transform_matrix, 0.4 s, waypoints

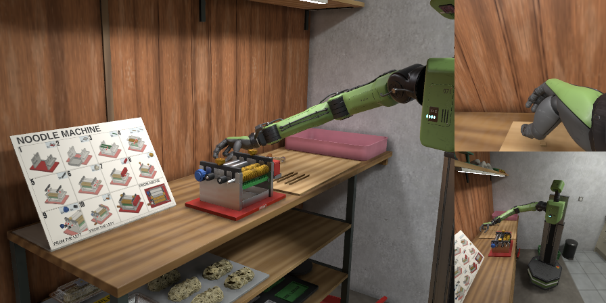R 473 -705 61, 73 12 -67, 36 -91 23, 34, tips 15 22 124, 24 71 125, 6 71 125, -10 40 66. Base. Camera 1113 869 469, -38 -90 -22, -92 39 0
matrix: 0.576 0.359 0.734 0.473 0.405 -0.906 0.125 -0.705 0.710 0.225 -0.667 0.061; gripper: 0.034; thumb: 0.015 0.022 0.124; index: 0.024 0.071 0.125; middle: 0.006 0.071 0.125; ring: -0.010 0.040 0.066
base: 0.000 0.000 0.000

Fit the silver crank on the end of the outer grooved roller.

matrix: 0.664 0.571 0.483 0.350 0.588 -0.797 0.134 -0.775 0.462 0.195 -0.865 0.042; index: 0.024 0.072 0.125
